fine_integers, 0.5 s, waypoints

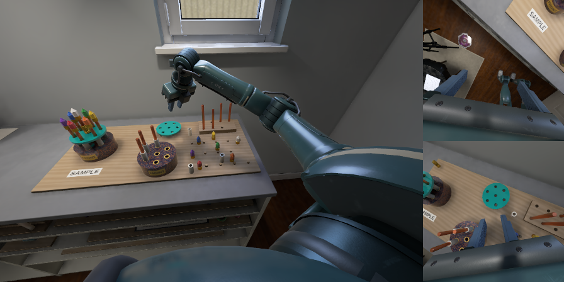R 642 -203 213, 51 12 -85, 22 -98 -1, 32. L 466 368 296, 0 0 -100, 0 -100 0, 110. Base. Head -32 40. Camera 101 -45 490, 65 -40 -65, -52 -85 0
64161,-20322,21315,-29411,-3264,-8383,3190,46635,36750,29645,-31415,-15,-8,11000,0,0,0,-5517,7038

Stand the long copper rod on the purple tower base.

66905,-34348,19588,-30192,134,-8594,3111,46639,36760,29637,-31413,-16,-6,11000,18,20,1,-5513,7038
